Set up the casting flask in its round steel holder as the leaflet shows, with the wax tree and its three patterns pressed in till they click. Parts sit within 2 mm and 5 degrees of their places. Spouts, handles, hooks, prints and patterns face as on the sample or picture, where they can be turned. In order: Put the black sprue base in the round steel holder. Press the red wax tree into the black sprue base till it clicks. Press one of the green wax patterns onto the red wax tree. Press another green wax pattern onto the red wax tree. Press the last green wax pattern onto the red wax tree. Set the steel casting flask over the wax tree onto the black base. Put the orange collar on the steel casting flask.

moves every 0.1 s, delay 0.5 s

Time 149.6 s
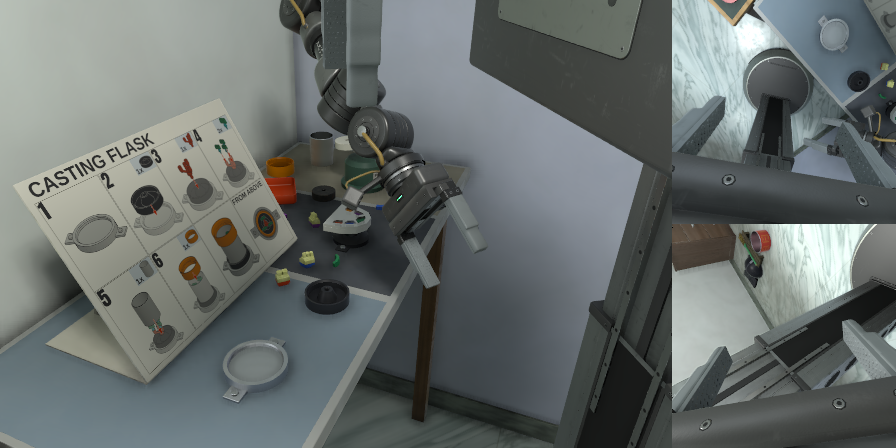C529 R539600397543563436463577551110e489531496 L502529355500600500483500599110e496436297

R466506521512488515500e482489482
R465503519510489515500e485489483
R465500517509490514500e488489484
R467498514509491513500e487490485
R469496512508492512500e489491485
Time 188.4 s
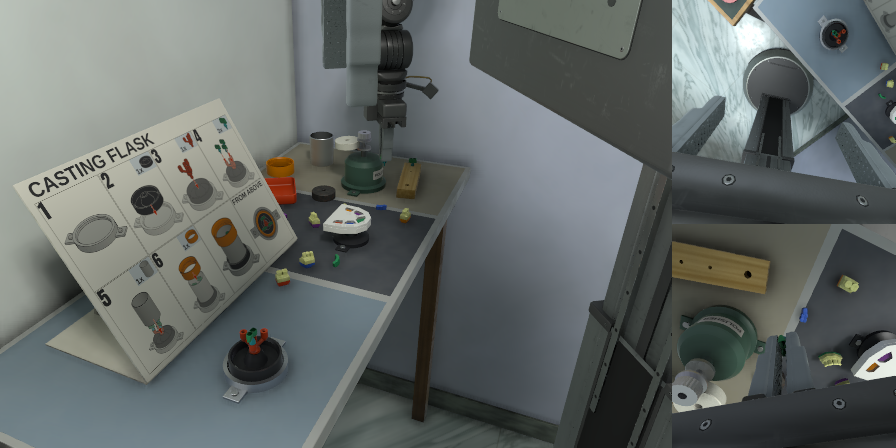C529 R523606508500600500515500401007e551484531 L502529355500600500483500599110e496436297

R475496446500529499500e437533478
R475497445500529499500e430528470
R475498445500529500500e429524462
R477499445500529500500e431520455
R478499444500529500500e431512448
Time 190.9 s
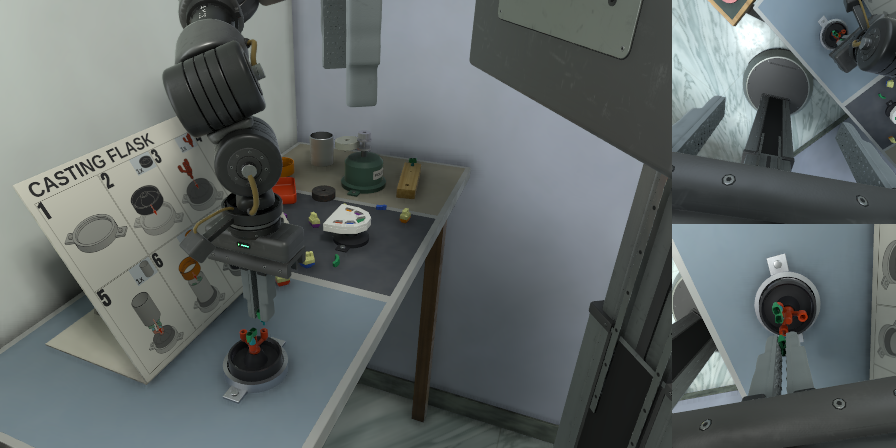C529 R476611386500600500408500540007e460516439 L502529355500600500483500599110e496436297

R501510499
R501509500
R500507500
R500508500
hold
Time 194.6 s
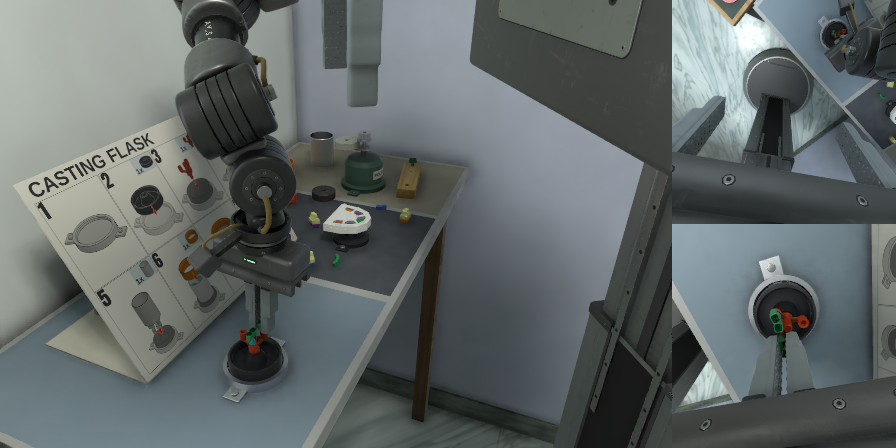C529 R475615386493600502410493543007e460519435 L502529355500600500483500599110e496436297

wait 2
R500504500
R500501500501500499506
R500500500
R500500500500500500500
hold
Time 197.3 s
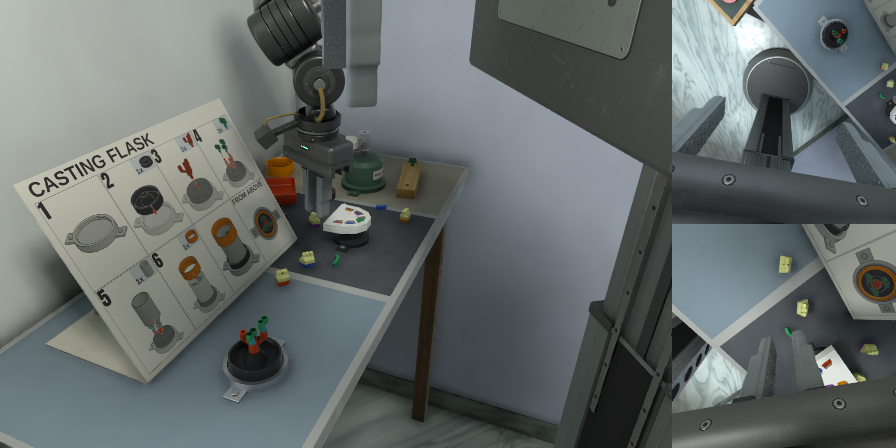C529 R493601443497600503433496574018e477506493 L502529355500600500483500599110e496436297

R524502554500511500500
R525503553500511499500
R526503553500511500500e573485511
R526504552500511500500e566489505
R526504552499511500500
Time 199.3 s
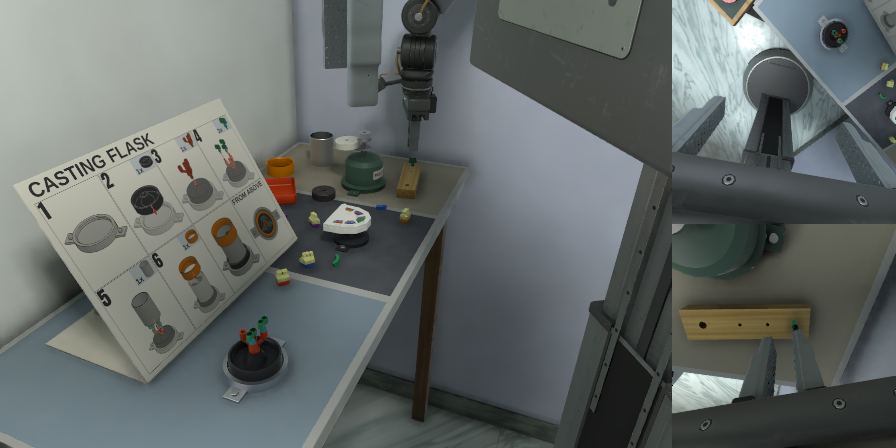C529 R544615547500600500501500600018e574493528 L502529355500600500483500599110e496436297

hold
R499507500500501500500
R497513500e508522496
R497515500e517533492
R499512499e518532491
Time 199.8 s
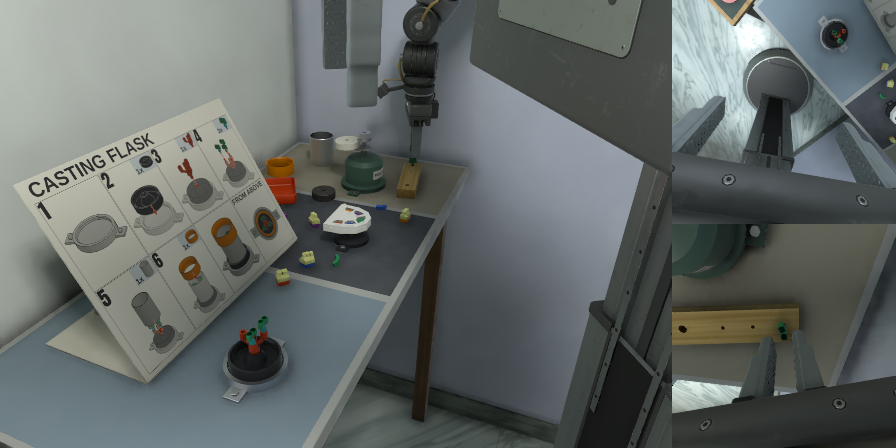C529 R545618549500600500502500600018e573496528 L502529355500600500483500599110e496436297

R501507499e510519494
hold
hold
R500500499500500500489
hold
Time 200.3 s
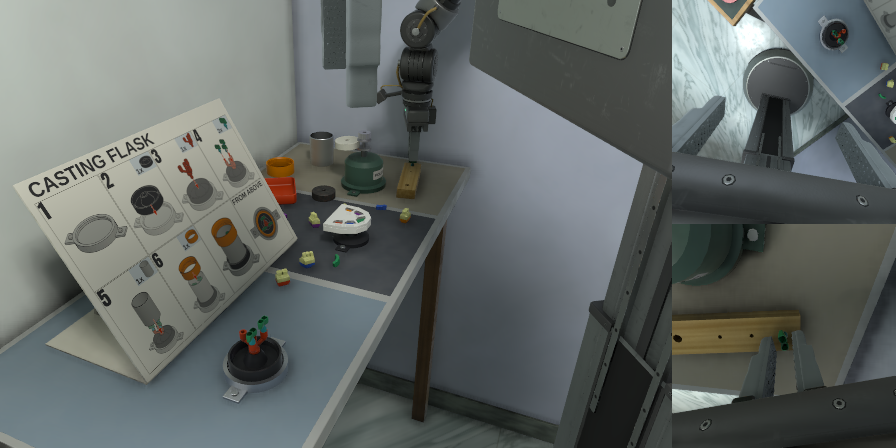C529 R544622549500600500503500600018e576504527 L502529355500600500483500599110e496436297

hold
hold
hold
R500499500500500500497
hold
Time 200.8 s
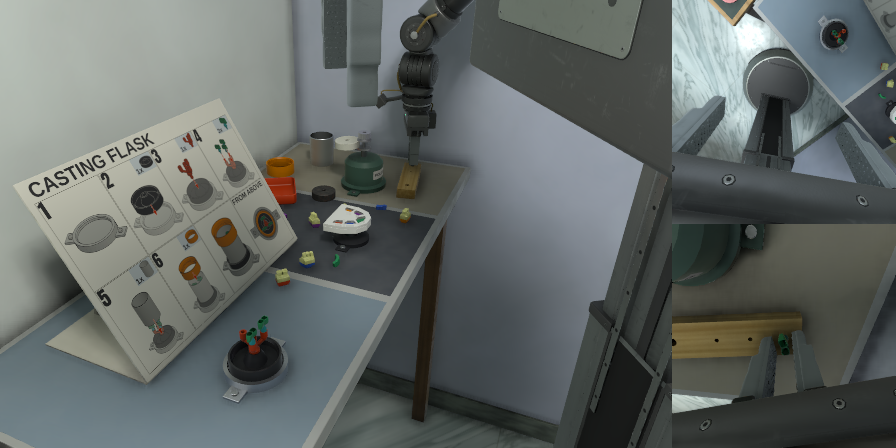C529 R544624549500600500503500600018e579509525 L502529355500600500483500599110e496436297

hold
hold
R499491499
R497480496500499500500
R490472485500497500500
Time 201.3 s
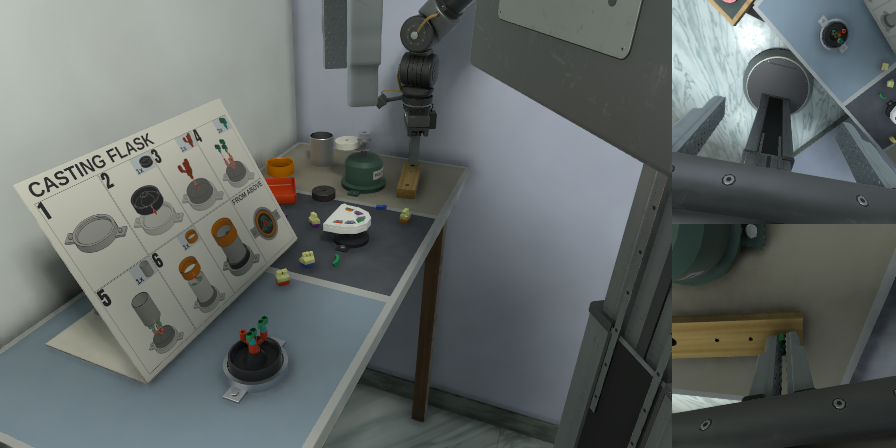C529 R544624549500600500503500600006e579509525 L502529355500600500483500599110e496436297

R482471471500494500500
R474474460500491500500
R470479454500490500500
R468483451500489500500e487498504
R469487451500489500500
R469489450499489500500
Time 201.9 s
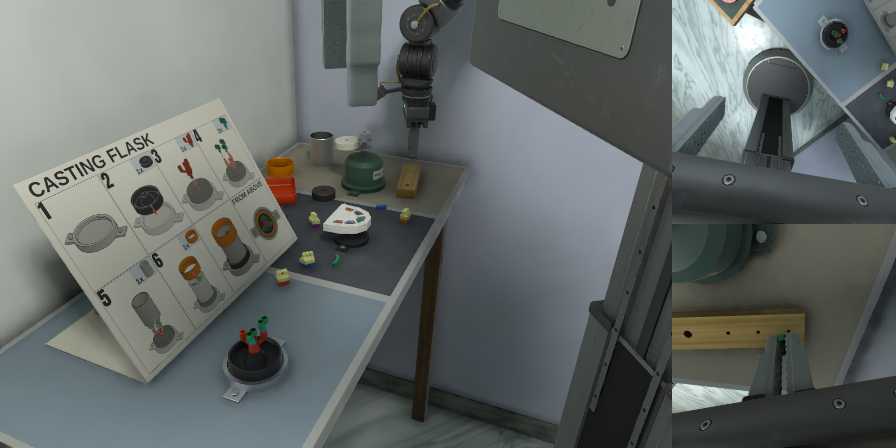C529 R543617547500600500501500600006e581504526 L502529355500600500483500599110e496436297

R470490449499490500500
R470490449499489500500
R471491450500489500500e444492508
R471492448500489500500e432490505
R472494446500489499500e424495500
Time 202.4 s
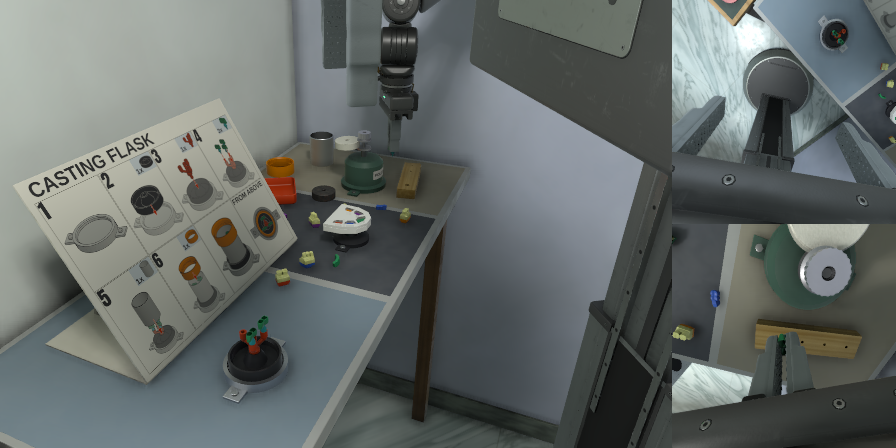C529 R528607524499600501484499599006e577499527 L502529355500600500483500599110e496436297

R471495446499489500500
R473495446499489500500
R474495446499489500500
R475496446500489500500
R475497446500489500500
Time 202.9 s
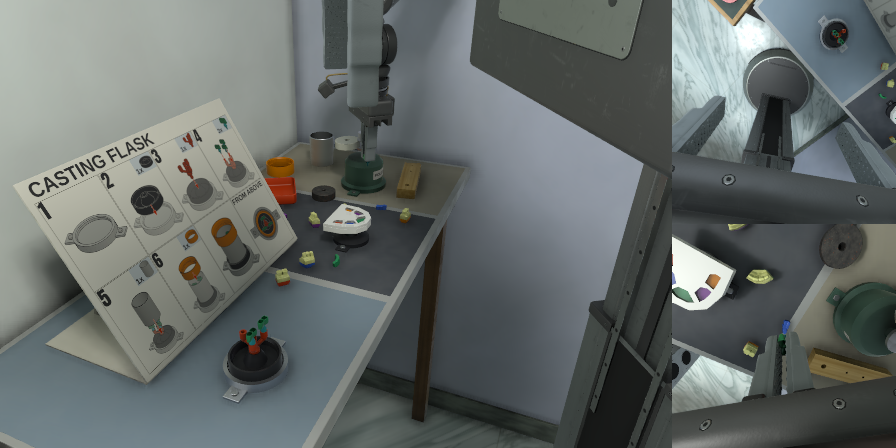C529 R514602498500600501465499594006e551496531 L502529355500600500483500599110e496436297

R475497445500489500500
R475498445500489500500
R477498445500489500500
R478499445500489500500
R478500444500489500500
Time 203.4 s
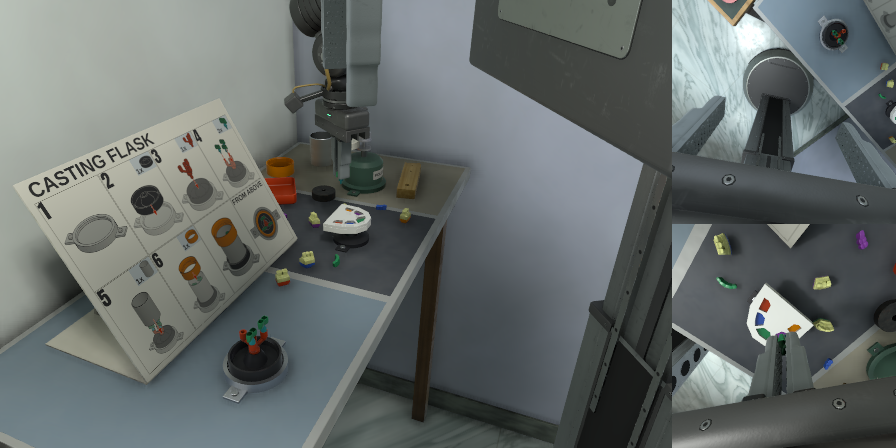C529 R500600471500600500448500585006e512499522 L502529355500600500483500599110e496436297

R479501444500489500500
R479502443499489500500
R480503444499489500500e473502442
R480504444500489500500e477502441
R481506444500489500500e481502443
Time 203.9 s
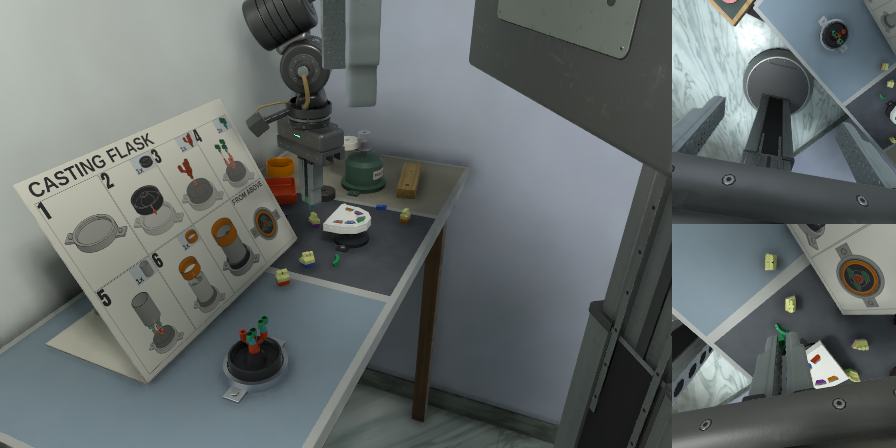C529 R488599443500600500432499574006e478502496 L502529355500600500483500599110e496436297

R482509445500490500500
R483513445500490500500
R485516450499491500500
R490519463499493501500
R494519478499496501500
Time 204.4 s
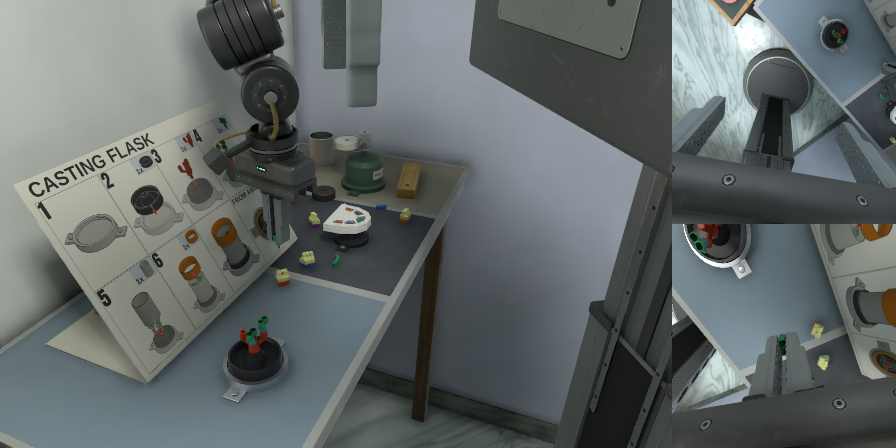C529 R478600414500600500419500559006e462504465 L502529355500600500483500599110e496436297

R497513491
R498505498500499500500
hold
hold
R501504501
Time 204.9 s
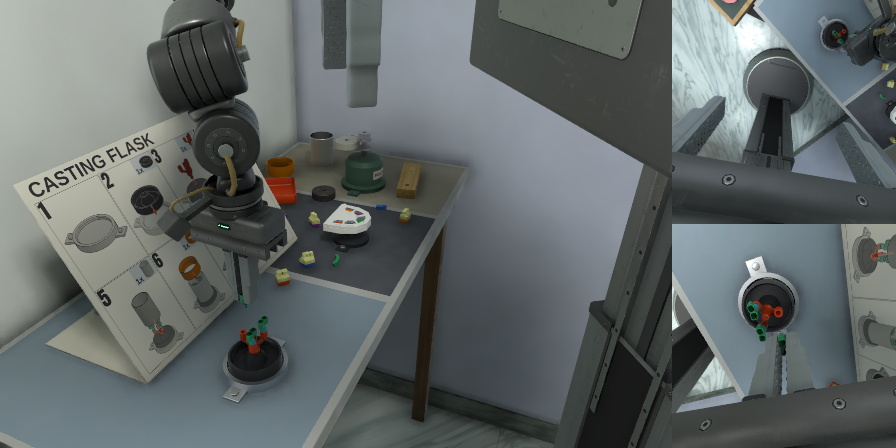C529 R470607388500600500411500545006e458509440 L502529355500600500483500599110e496436297

R501508501500499500500
R501510501
R500508500
R500505500
R500503500
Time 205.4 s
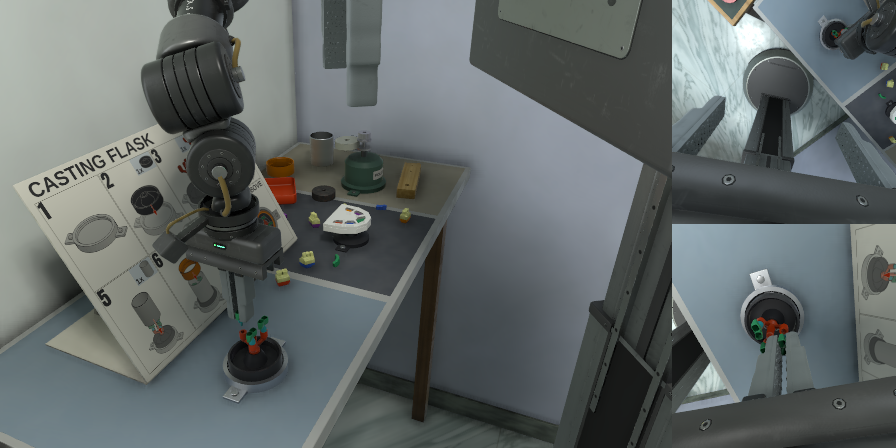C529 R469611386500600500410500543006e458512438 L502529355500600500483500599110e496436297

hold
hold
R500503500
R500505500
R501505500
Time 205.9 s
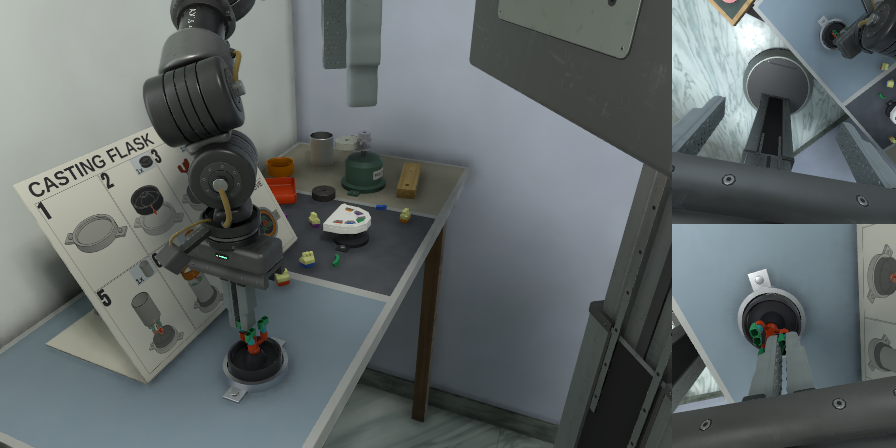C529 R469615386500600500409500542006e459515438 L502529355500600500483500599110e496436297

R501506500
R501506500500500500500
hold
hold
R501503501e500500499
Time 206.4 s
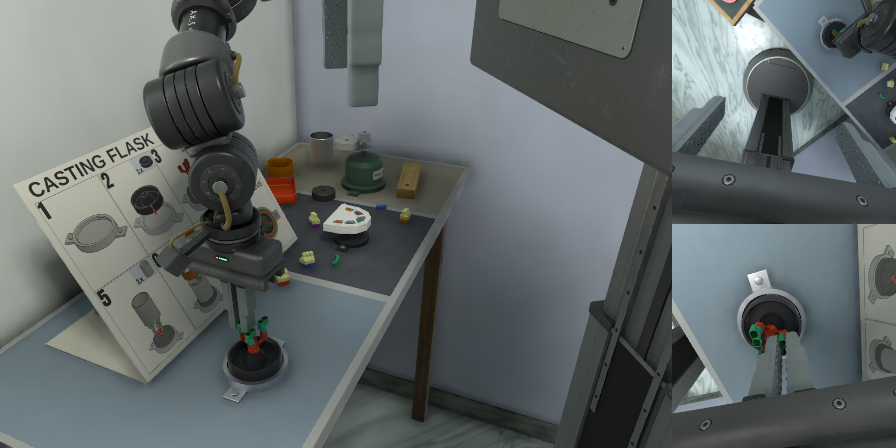C529 R469615386500600500409500542006e459515437 L502529355500600500483500599110e496436297

R501500501e499497499
R500500500500496500500
R500500499500493500500
hold
hold
hold
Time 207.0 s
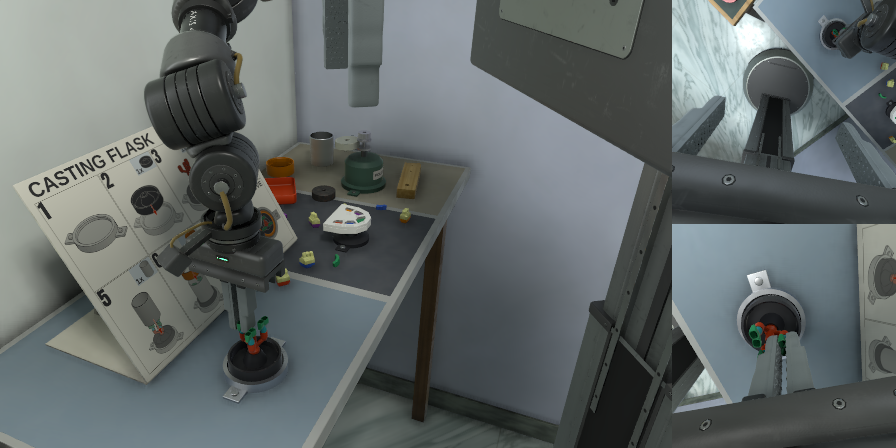C529 R469615386500600500409500542007e459515437 L502529355500600500483500599110e496436297

R500500499500498500500
R500500499500497500506
hold
hold
hold
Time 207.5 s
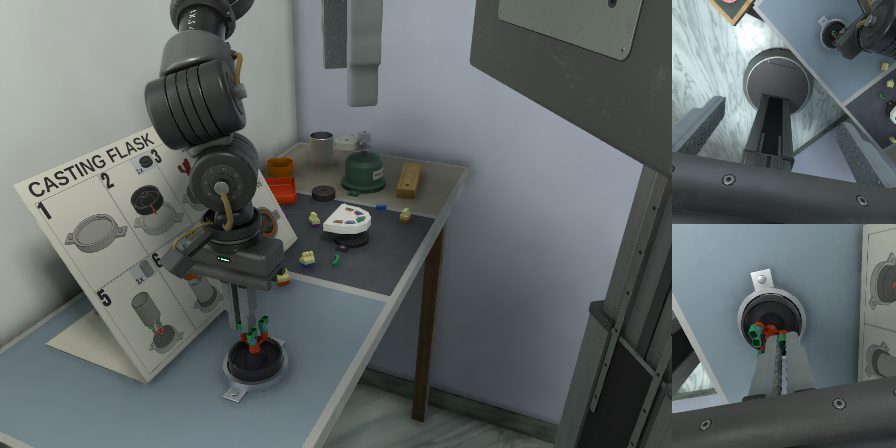C529 R469615386500600500407500537007e459514437 L502529355500600500483500599110e496436297

R500498500
R500489501
R501478505500499500540
R505474519500499500540
R510476536500498500540
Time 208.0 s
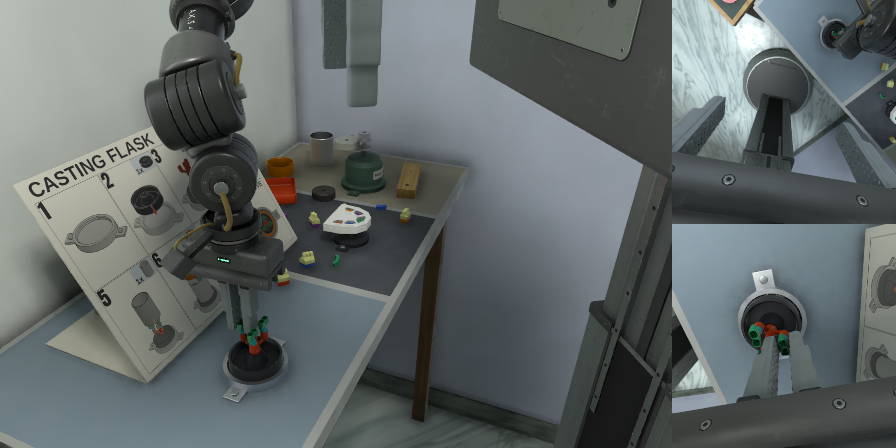C529 R469615386500600500406500534013e459514436 L502529355500600500483500599110e496436297

R514481550500498500534e503483547
R515485556500498500500e507485552
R515489558500498500500e511487556
R514490558500498499500
R513491558500497499500
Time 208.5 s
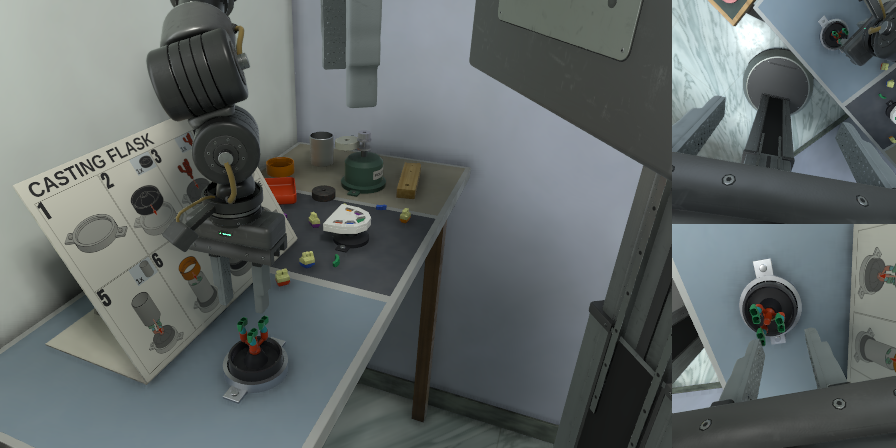C529 R470607390500600500406500533048e458509440 L502529355500600500483500599110e496436297

R513493558
R513494559501498500500
R512495559501498500500
R511495560500497500500e547489559
R511496560500497500500
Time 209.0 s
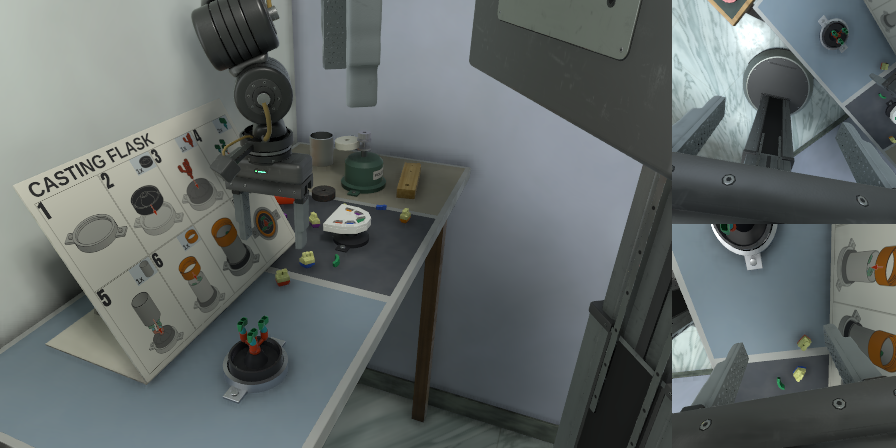C529 R477600419500600499404500530075e462502467 L502529355500600500483500599110e496436297

R510496559500497500500
R509497558
R508498559501498500500
R507498560501497500500
R507499560500497500500
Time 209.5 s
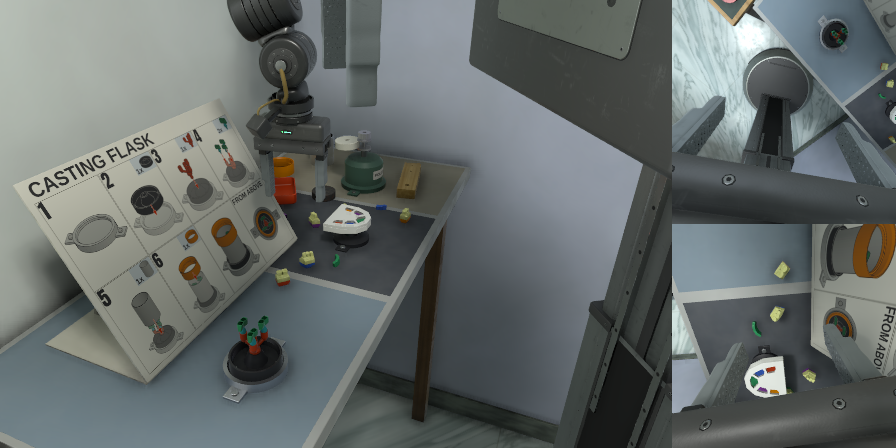C529 R483597449500600499403500525075e481498499 L502529355500600500483500599110e496436297

R507499560500498500500
R506500560501498500500
R505500560501497501500
R504501560501497500500
R503502560500497500500e529503503
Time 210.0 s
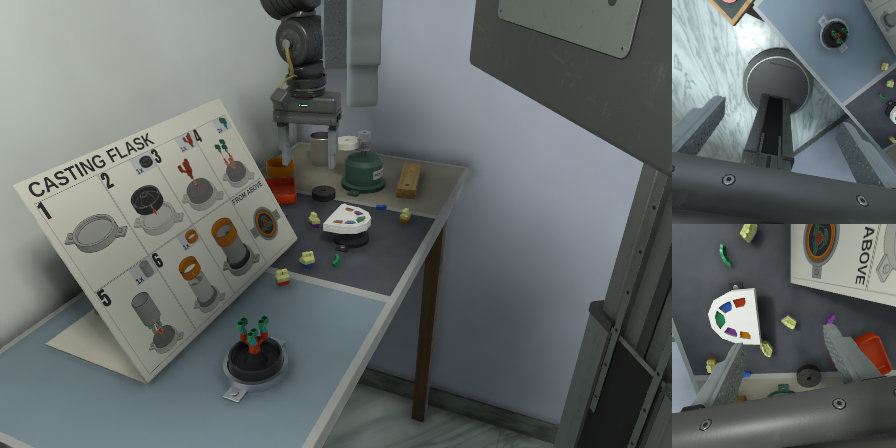C529 R487596479500600500402500521075e512496522 L502529355500600500483500599110e496436297

R503503559
R502504560501498501500
R502504560501497500500
R501506560501497500500
R499507558501497500500
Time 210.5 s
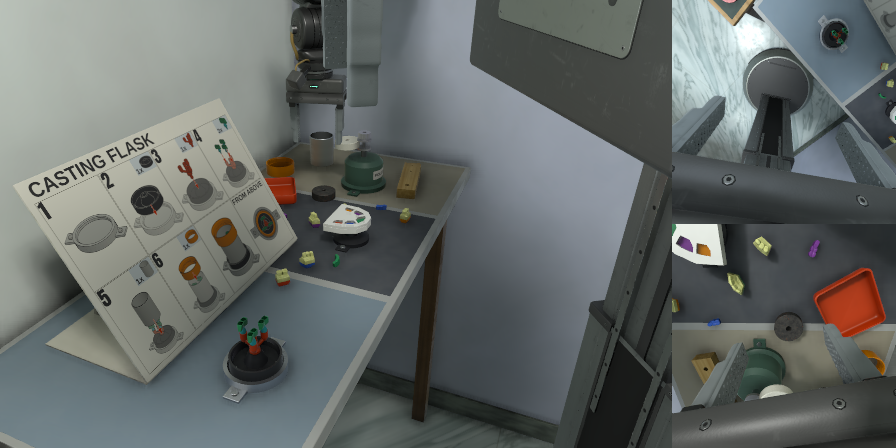C529 R490596510500600500401500517075e537495530 L502529355500600500483500599110e496436297

R499510559
R498514557501498500500
R498518553501498500500
R498520539501497500500
R498520523
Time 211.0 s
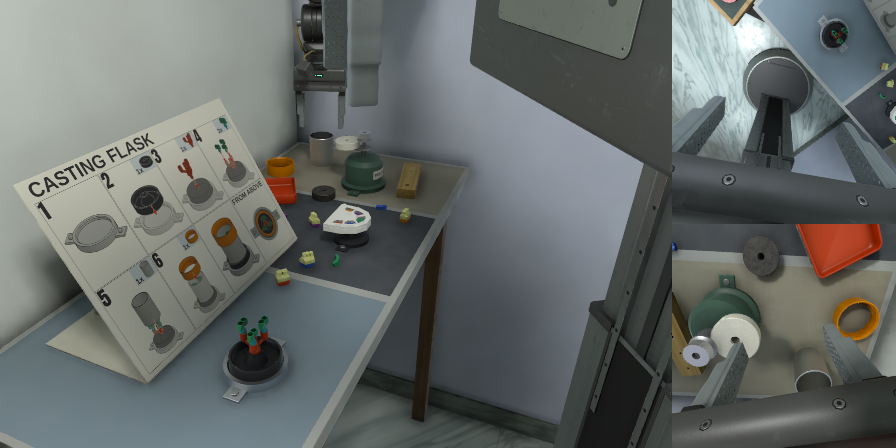C529 R491598541500600499401500512075e541496530 L502529355500600500483500599110e496436297

R499514509
hold
hold
hold
R499511502
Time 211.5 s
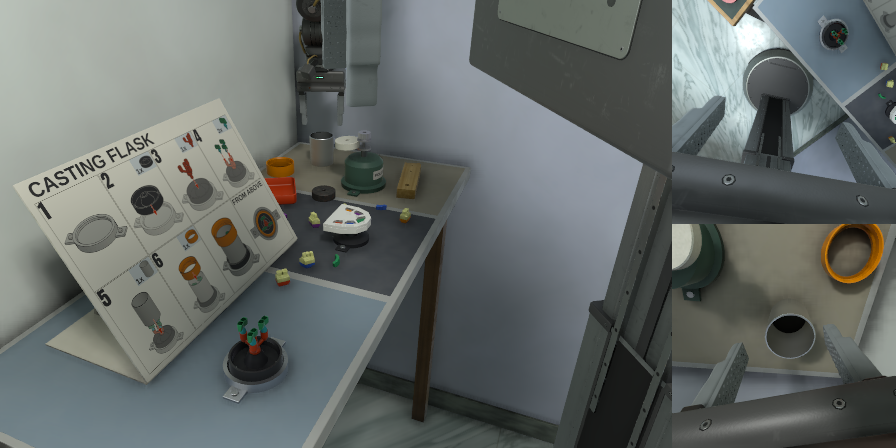C529 R490606566500600499400500509075e526499527 L502529355500600500483500599110e496436297

R498522503
R499525502
R499518501
R500510500
R501503499
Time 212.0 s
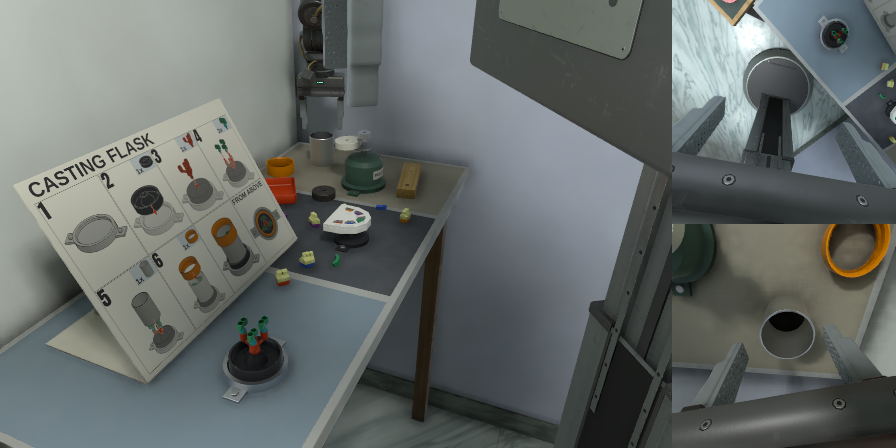C529 R490609568500600500400500508075e522501526 L502529355500600500483500599110e496436297

hold
R500499500500500500476
hold
R500500500
hold
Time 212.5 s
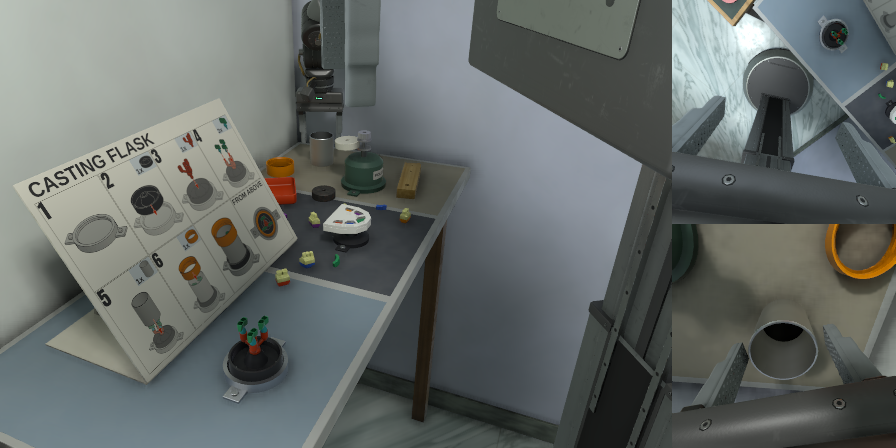C529 R489618568500600500400500508075e517508523 L502529355500600500483500599110e496436297

hold
hold
hold
hold
hold
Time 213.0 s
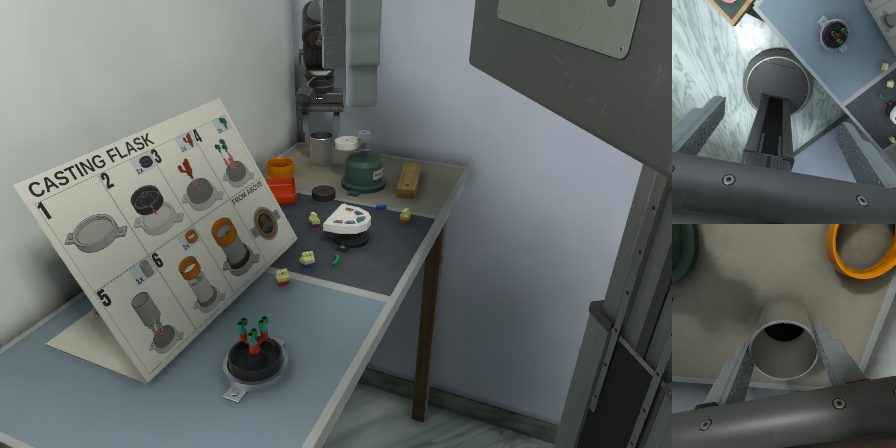C529 R489618568500600500400500508059e517508523 L502529355500600500483500599110e496436297

hold
hold
R500498500
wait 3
R500487496
R500475490500501501500e519479510
R498467474
R497465459500501500500
R495469447499502500500
R494475444
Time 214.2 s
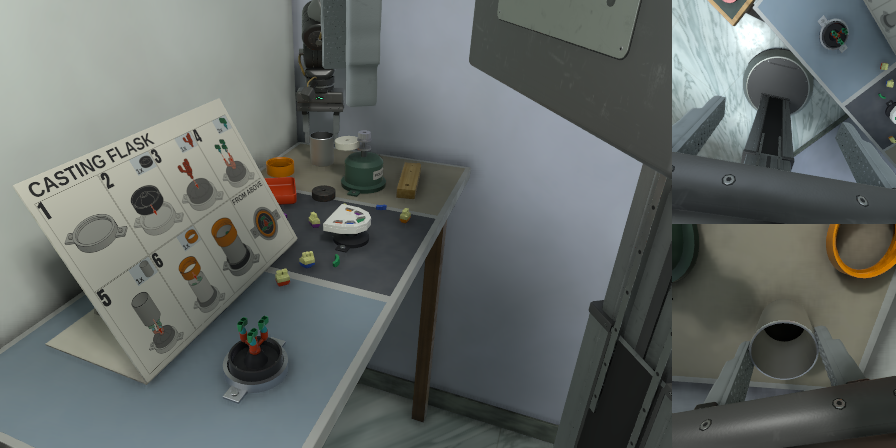C529 R489618569500600500400500508059e517508523 L502529355500600500483500599110e496436297

R493481441499502500500
R493483440500502500500
R494486440500503500500
R494487440499503500500
R494488439499502500500
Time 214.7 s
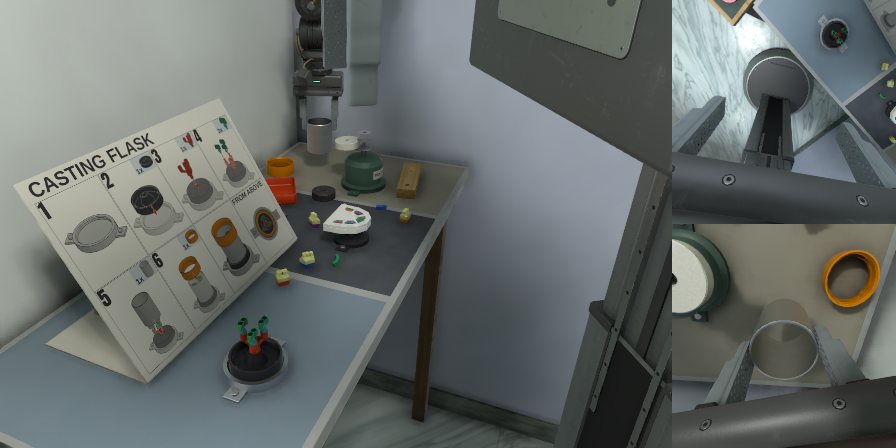C529 R488604554500600500401500511059e531497529 L502529355500600500483500599110e496436297

R494489439499502500500
R494491439499503500500
R493492439
R494492440500502499500
R494493440500502500500
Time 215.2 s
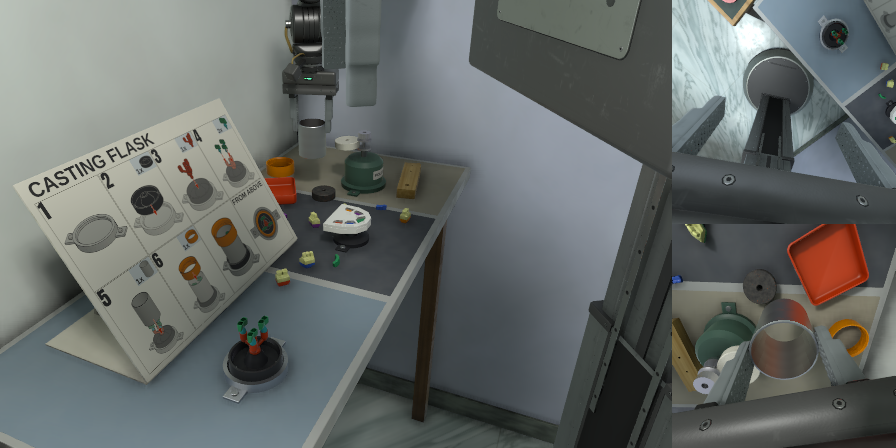C529 R486596525500600501401500515059e537494530 L502529355500600500483500599110e496436297

R494494440500503500500e455504485
R494494439499503500500e450503479
R494494439e446503474
R495495440499502499500e445504468
R494496440500503500500e442501462
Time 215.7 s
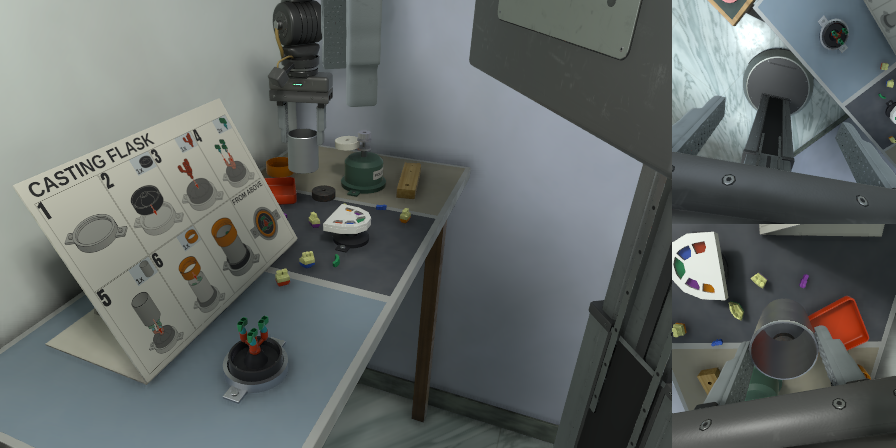C529 R483592494500600500402500519059e525496527 L502529355500600500483500599110e496436297

R494496439500503500500e440494454
R495497439500503500500e441492445
R494497439e445487441
R494498440500502500500e452491439
R494498440499503500500e461495436
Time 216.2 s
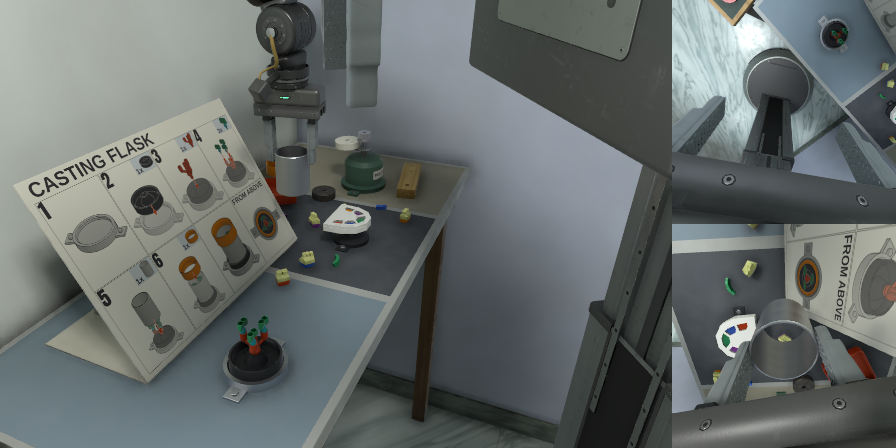C529 R480590463500600500403500523059e500498516 L502529355500600500483500599110e496436297

R495499440
R495500439500502500500
R495503440500502500500
R495504440500503500500e483500436
R494506441499503500500e488494438
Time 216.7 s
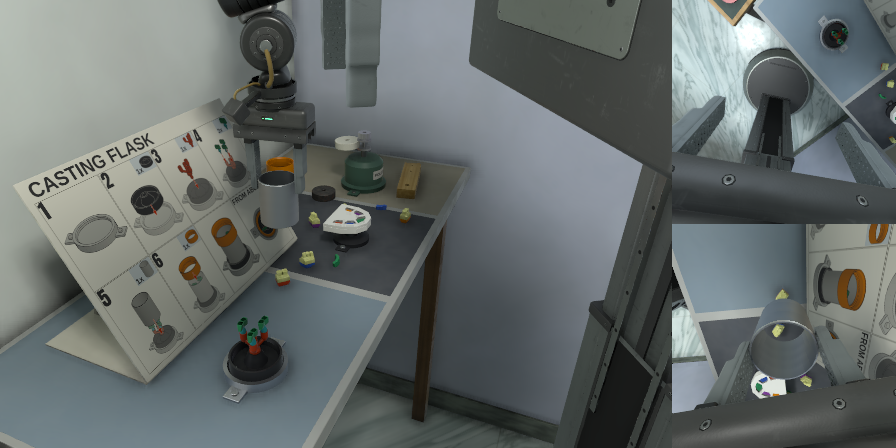C529 R477589433500600500404500527059e471494487 L502529355500600500483500599110e496436297

R495508446e493499443
R496512460500501500500e497507459
R498513474500501500500
R499508489
R500502497
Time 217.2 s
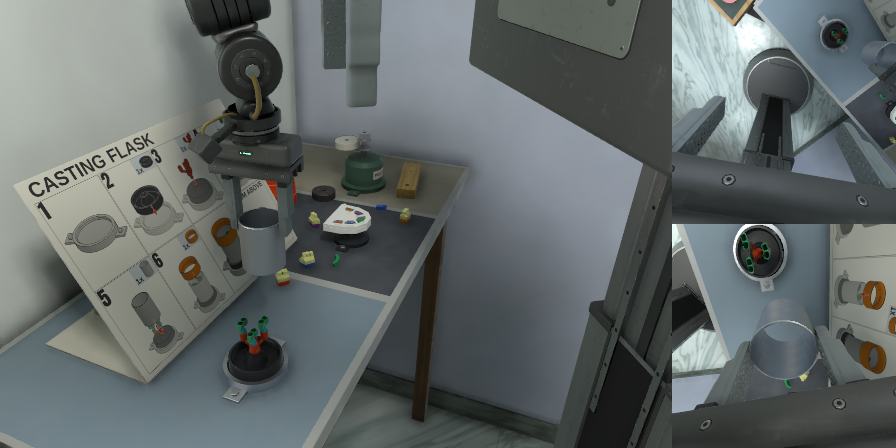C529 R474590402500600500405500532059e458496454 L502529355500600500483500599110e496436297

hold
hold
R500508501
R500518501
R501527501
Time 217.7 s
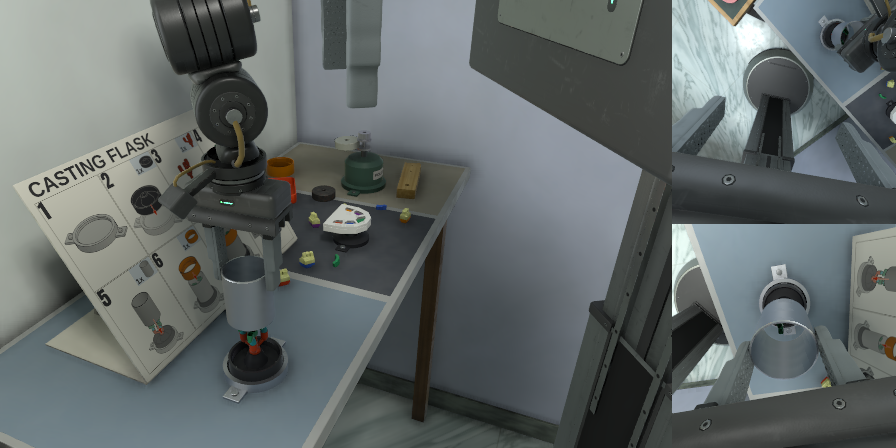C529 R473596383500600500406500534059e457498435 L502529355500600500483500599110e497436297

R500530501
R501527501
R500520500
R501514499
R500511500
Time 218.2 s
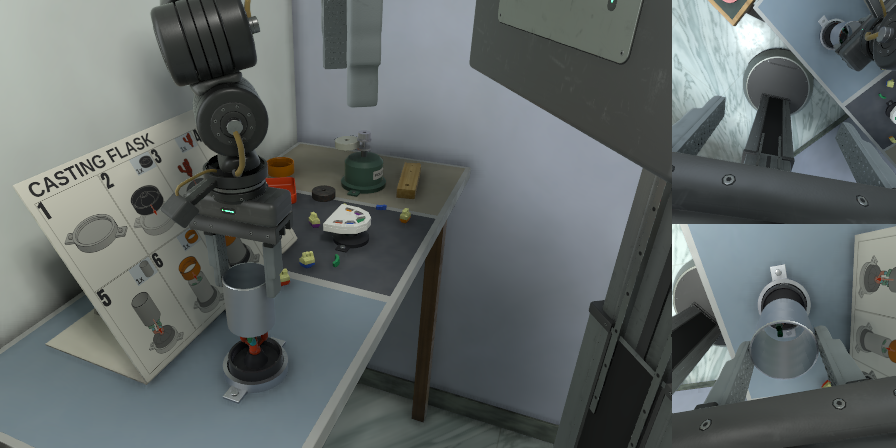C529 R473600384500600500406500534059e457501435 L502529355500600500483500599110e497436297

R501509500e501503499
R500508501
R500507501
R500508501
hold
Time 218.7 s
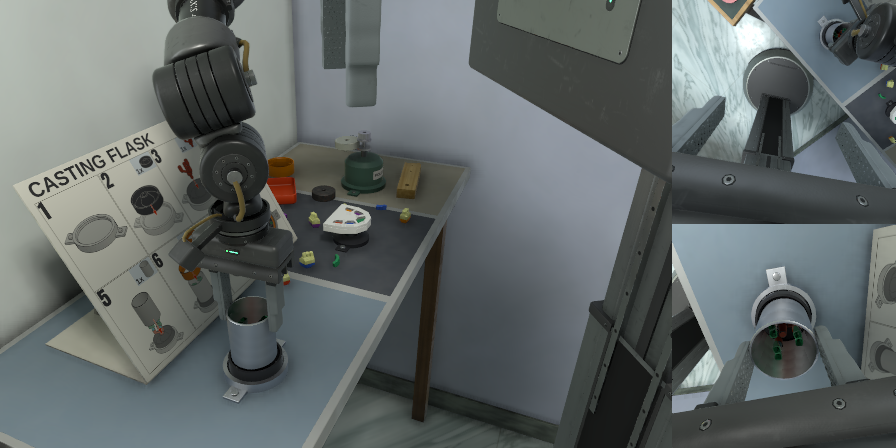C529 R472612384500600500406500534059e458511434 L502529355500600500483500599110e497436297

hold
hold
R500503501
R500500501500501500500
R500499501500505500500
R500498500500508500500
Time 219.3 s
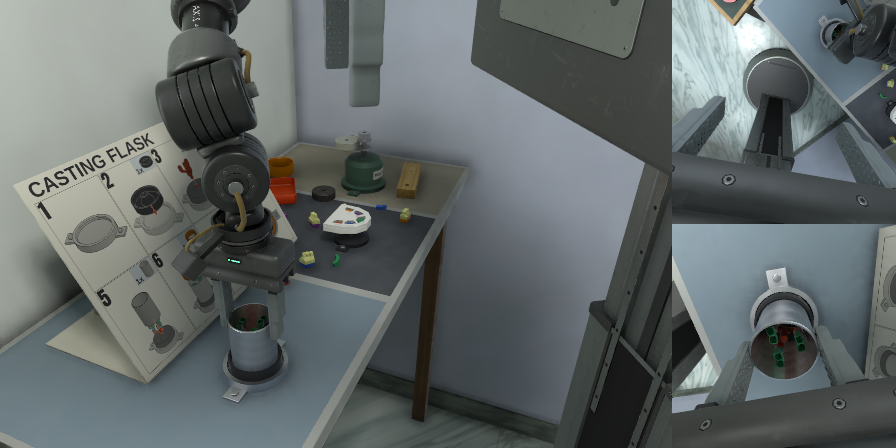C529 R473614384500600500406500534059e459512433 L503529355500600500483500599110e496436297

R501498500500507500500
hold
hold
hold
R500500500500500500511
hold
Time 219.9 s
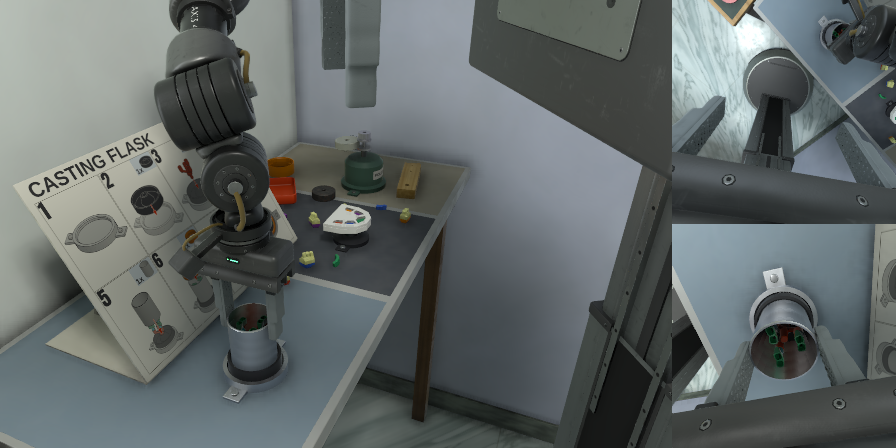C529 R472614384500600500408500539059e459513434 L502529355500600500483500599110e496436297

hold
hold
R500498500
R500488500
R501478502
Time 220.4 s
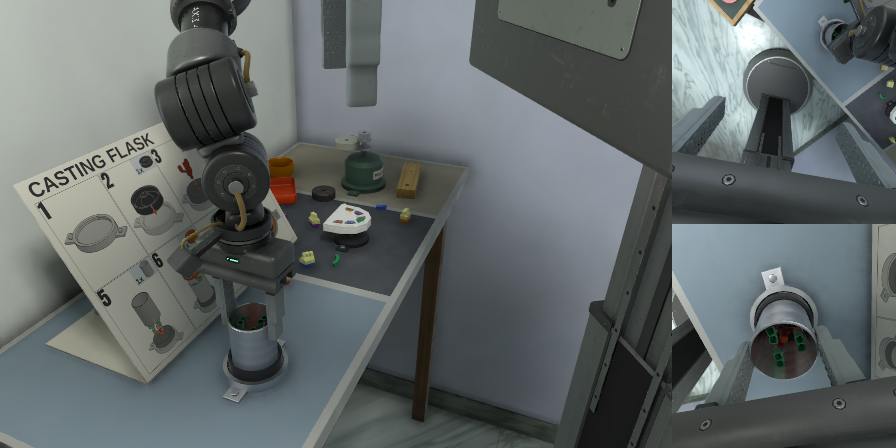C529 R473614384500600500409500542063e459513434 L502529355500600500483500599110e496436297

R504472512
R507473525500500500512
R511478540e500482537
R513483551e503483546
R514488556
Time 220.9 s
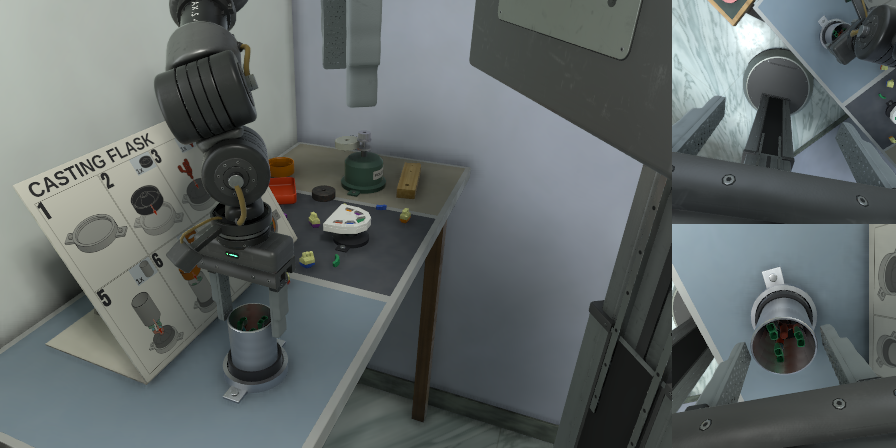C529 R473611384500600500409500542070e458512434 L502529355500600500483500599110e496436297

R513491557
R512492558
R510493558
R509495558e528492563
R508496559e535492562
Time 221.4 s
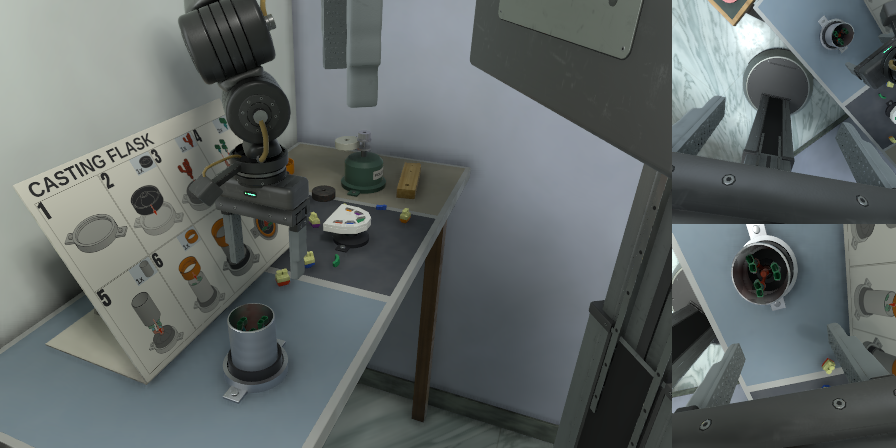C529 R477600401499600500409500542082e458502449 L502529355500600500483500599110e496436297

R506496559e542492563
R504497558e548494559
R503498559e553493555
R502499559
R500499559
